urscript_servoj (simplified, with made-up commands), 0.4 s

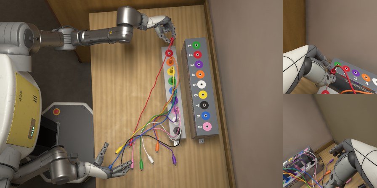R joints -29 9 -37 139 -28 -46 90, 407 -112 213, 54 67 -50, 78 -63 0, 104, tips 9 -10 133, 25 112 135, 7 113 135, -11 113 131. L joints 6 23 5 119 16 -69 71, 623 389 238, 52 -49 -70, -70 -72 -1, 2, tips 16 -37 135, 18 -63 135, 7 -49 68, -11 -47 60. Torso joints 855. Base. Camera 512 -169 1460, -1 24 -97, 100 2 -1
right: servoj([-0.5132, 0.1570, -0.6373, 2.4265, -0.4853, -0.7997, 1.5782])
right: rq_move(0)
right: set_thumb([0.009, -0.010, 0.133])
right: set_index([0.025, 0.112, 0.135])
right: set_middle([0.007, 0.113, 0.135])
right: set_ring([-0.011, 0.113, 0.131])
left: servoj([0.0971, 0.4082, 0.0852, 2.0831, 0.2752, -1.1968, 1.2308])
left: rq_move(249)
left: set_thumb([0.016, -0.037, 0.135])
left: set_index([0.018, -0.063, 0.135])
left: set_middle([0.007, -0.049, 0.068])
left: set_ring([-0.011, -0.047, 0.060])
set_torso([0.855])
set_base([0.000, 0.000, 0.0000])

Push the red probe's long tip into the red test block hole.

left: servoj([0.0993, 0.4080, 0.0848, 2.0802, 0.2751, -1.1969, 1.2309])
left: rq_move(255)
left: set_thumb([0.017, -0.053, 0.130])
left: set_index([0.020, -0.050, 0.130])
left: set_middle([0.007, -0.048, 0.068])
left: set_ring([-0.011, -0.046, 0.060])
set_base([0.000, 0.000, 0.0001])
